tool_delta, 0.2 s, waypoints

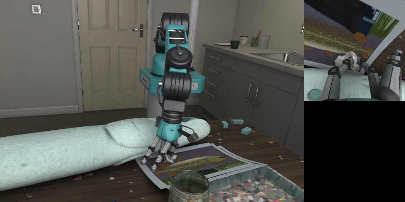R 64 408 608, -5 100 -2, -68 -5 -73, 0, tips 0 -8 123, 19 83 111, 0 6 125, -19 83 111. Camera 455, 2 35 94, 100 -5 0

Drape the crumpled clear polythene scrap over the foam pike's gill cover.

R500501482500500500500t500515493i500495504m500477488r500495504
